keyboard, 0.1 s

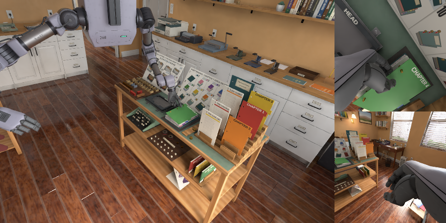R -515 559 640, 32 85 42, 91 -15 -39, 14, tips 15 32 124, 22 61 125, 5 61 125, -11 40 66, -27 38 60. L 169 810 1264, 60 46 -66, 27 -89 -37, 6, tips 15 -37 123, 22 -59 125, 5 -58 124, -12 -43 56, -28 -40 51. Base. Camera 867, 5 56 82, 100 -8 0

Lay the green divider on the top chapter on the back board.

L> r1 x1
